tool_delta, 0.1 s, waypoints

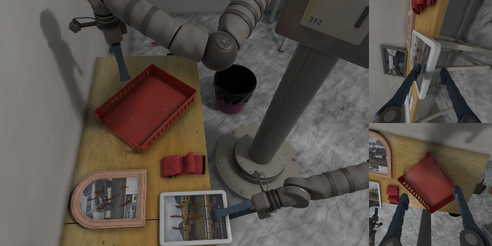R -207 615 640, 0 100 0, -39 0 92, 124. L 140 906 226, -89 42 -18, 41 91 10, 55. Camera 901, 1 83 55, 100 -1 0

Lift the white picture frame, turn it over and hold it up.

R500500500 L499492499528509503485
